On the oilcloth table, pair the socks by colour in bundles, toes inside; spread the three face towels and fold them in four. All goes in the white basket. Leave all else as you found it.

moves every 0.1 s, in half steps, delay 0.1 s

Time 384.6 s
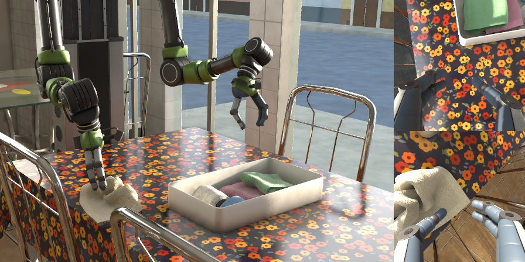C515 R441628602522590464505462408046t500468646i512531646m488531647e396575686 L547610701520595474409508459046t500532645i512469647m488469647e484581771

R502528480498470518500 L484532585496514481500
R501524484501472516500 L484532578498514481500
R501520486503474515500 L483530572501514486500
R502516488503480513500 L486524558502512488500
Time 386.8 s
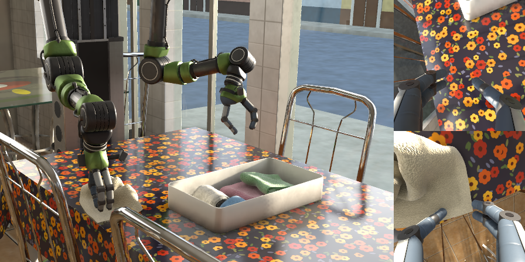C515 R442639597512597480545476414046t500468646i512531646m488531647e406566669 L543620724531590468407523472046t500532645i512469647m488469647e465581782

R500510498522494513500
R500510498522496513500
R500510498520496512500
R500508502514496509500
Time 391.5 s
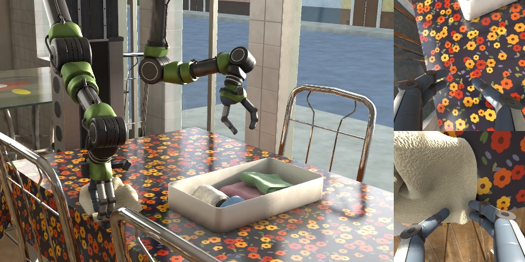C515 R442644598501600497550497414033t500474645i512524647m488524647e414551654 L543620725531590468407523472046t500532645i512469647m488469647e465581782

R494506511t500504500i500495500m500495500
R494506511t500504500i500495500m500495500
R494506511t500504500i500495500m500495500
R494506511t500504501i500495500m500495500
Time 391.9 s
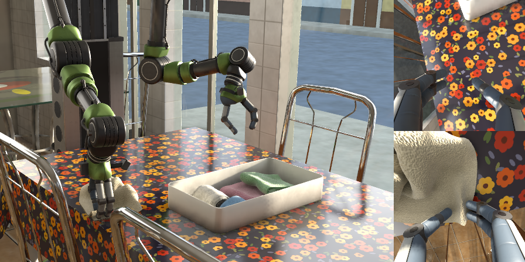C515 R441644599502600497550496414024t500478645i512520647m488519647e413554656 L543620725531590468407523472046t500532645i512469647m488469647e465581782

R494506511i500495500m500495500
R494506511t500504500i500495500m500495500
Rt500505500i500495500m500495500
Rt500504500i500495500m500495500
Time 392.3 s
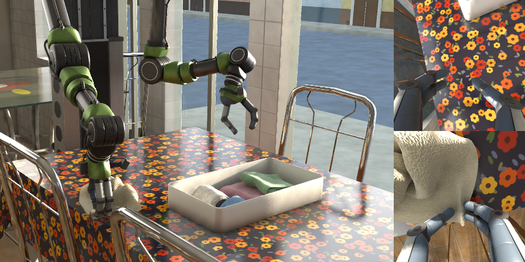C515 R441644600502600497550496414014t500483645i512515647m488514647e412556658 L543620725531590468407523472046t500532645i512469647m488469647e465581782

Rt500504500i500495500m500495500
Rt500505500i500495500m500495500
Rt500501500i500494500m500494500
R497506505t500499500i500497500m500494500
Ri500499499m500493499
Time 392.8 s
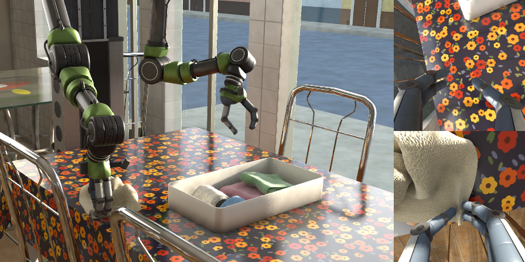C515 R441644600502600496550496414009t500485646i512512647m488510648e412557659 L543620725531590468407523472046t500532645i512469647m488469647e465581782

Rm500492499
Rm500495499
Rt500511496i500491497m500491496
Rt500520490i500483493m500484491
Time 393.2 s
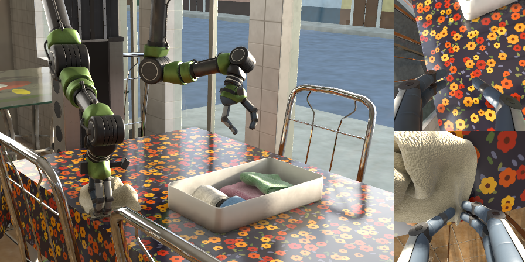C515 R441644600502600496550496414008t500484646i512512647m488507648e412557659 L543620725531590468407523472046t500532645i512469647m488469647e465581782

Rt500527485i500478490m500479488
hold
Rt500524487
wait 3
R497500504
R497494504e501486496 Le500490500
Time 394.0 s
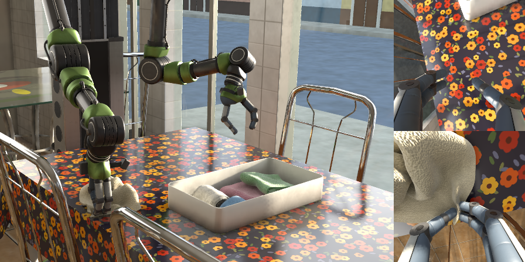C515 R441644600502600497551496414001t500488644i512507645m488504646e412557659 L543620725531590468407523472046t500532645i512469647m488469647e465581782

R497486504e501476496 L498500502e500480500
R497476504e501466494 Le498472502
R498468502e501462496 Le498466502
R498460502e501458496 L500500502e498462502
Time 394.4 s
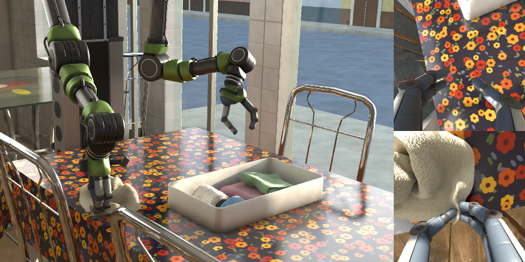C515 R440641600501600497550497414001t500488644i512506645m488505646e412554659 L543620724531590469407523472046t500532645i512469647m488469647e464578782

R500456502e501452496 Le500456500
R500452502e503448496 Le500452500
R500450502e503446496 Le500450500
R498446502e500446498 Le500450500
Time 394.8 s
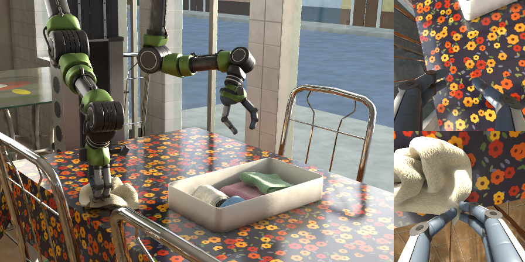C515 R440634600502600497550496414001t500488644i512506645m488505646e412547659 L543620724531590468407523472046t500532645i512469647m488469647e464571783

R498446502e500446498 Le502450500
R497446504e500446498 Le504450499
R499448504e503444496 Le504448499
R499452504e503446495 Le507450497
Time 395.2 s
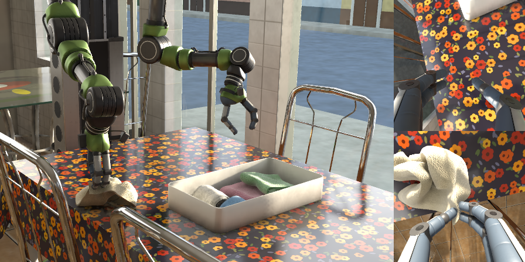C515 R440624600502600497550497414001t500488644i512506645m488505646e412538659 L543620724531590469407523472046t500532645i512469647m488469647e464562783

R500456502e503450495 Le507456497
R500460502e503456496 Le507462497
R500466502e501464496 L498498502e507468497
R500472502e501472496 Le504476499
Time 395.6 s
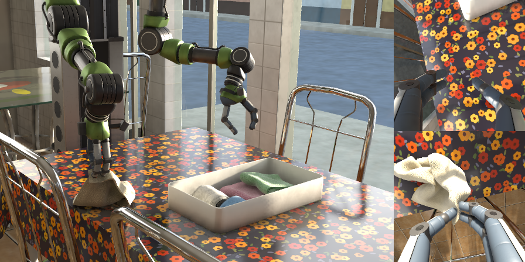C515 R440617600501600497550497414001t500488644i512506645m488505646e412530659 L543620724531590468407523472046t500532645i512469647m488469647e464554782

R498480502e501480496
Re501486496
hold
hold
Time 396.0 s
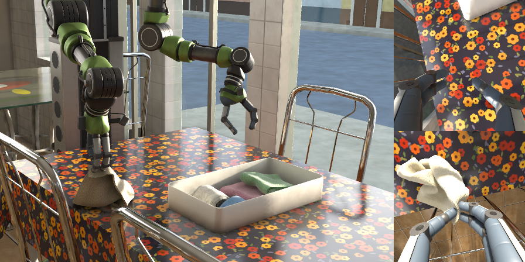C515 R440614600502600497550497414001t500488644i512506645m488505646e412526659 L543620724531590468407523472046t500532645i512469647m488469647e465550782

R500496502
hold
hold
hold
R499494506491502494500
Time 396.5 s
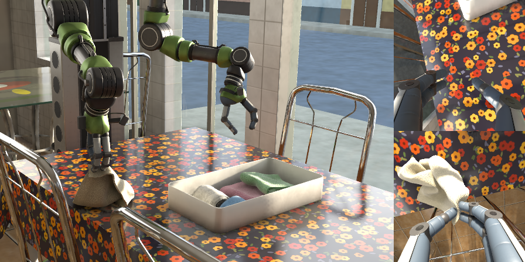C515 R440614600502600497550497414001t500488644i512506645m488505646e412526659 L543620724531590468407523472046t500532645i512469647m488469647e465550782

R498490508482504488500
R496488511475506482500
R496484511472508480500
R497474516472512476500
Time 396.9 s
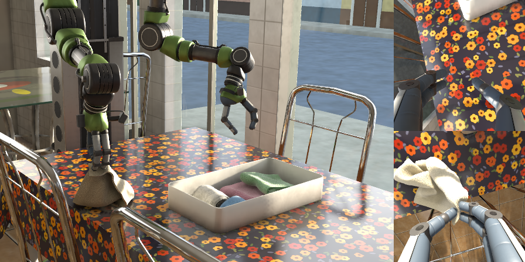C515 R441613601507599489548487413001t500488644i512506645m488505646e407533667 L543620724531590469407523472046t500532645i512469647m488469647e465550782

R498462520475518472500
R501450523478522471500
R501446527481526474500
R504444528485528474500t500523488
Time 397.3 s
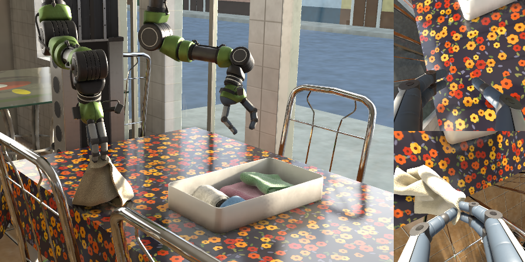C515 R441607603520594472536467413000t500488644i512506645m488505646e399543682 L543620725531590468407523472046t500532645i512469647m488469647e465550782

R504442529487528475500
R508438532492530478500 L500498502
R507436534496532481500
R509436535500534480500
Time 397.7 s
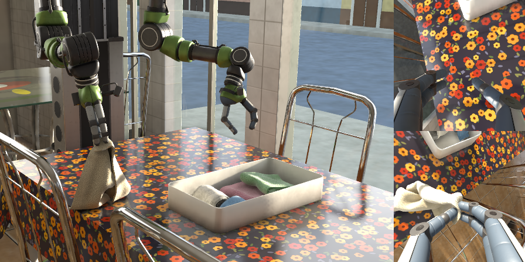C515 R442597608527588460515455412000t500489643i512506645m488505646e393547693 L543620724531590468407523472046t500532645i512469647m488469647e465550782

R509438535501534478500
R509440535503534478500
R509440535506532479500
R511442535510532480500
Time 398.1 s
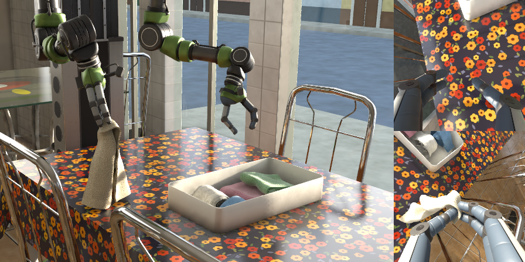C515 R444586613529584454491455411000t500489643i512506645m488505646e390549700 L543620724531590468407523472046t500532645i512469647m488469647e465550782

R511444533512532480500
R511448533516532481500
R514448532520532484500
R518450532523532487500
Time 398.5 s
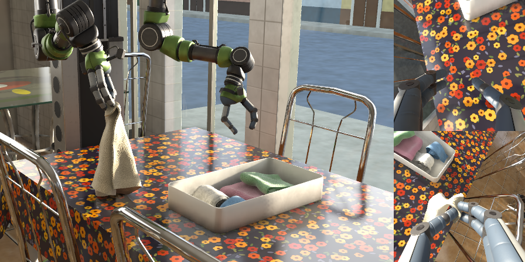C515 R446575620530584455466465413000t500490643i512505645m488505646e389550704 L543620725531590468407523472046t500532645i512469647m488469647e465550782

R521450535524534491500
R527452538526534493500
R535452540526536495500
R545454546527536499500
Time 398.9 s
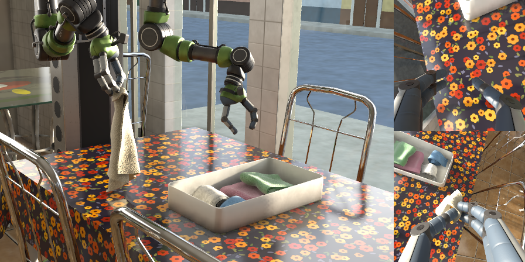C515 R449568625527588461449479417000t500490643i512505645m488505646e390550703 L543620724531590468407523472046t500532645i512469647m488469647e465550782

R556458553528536504500
R568460557526532503500
R573464560522530501500
R575468561520526500500
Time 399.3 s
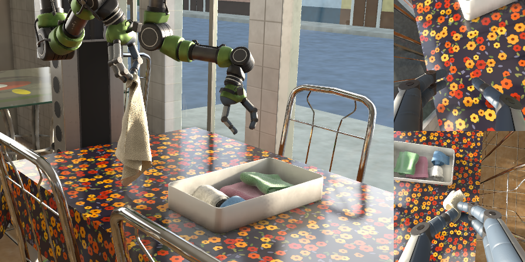C515 R459561634518594471432490427000t500490643i512505645m488505646e394549699 L543620725531590469407523472046t500532645i512469647m488469647e465550782

R575474561518524500500
R577480559516520501500
R579484560516518503500
R581490560513514505500
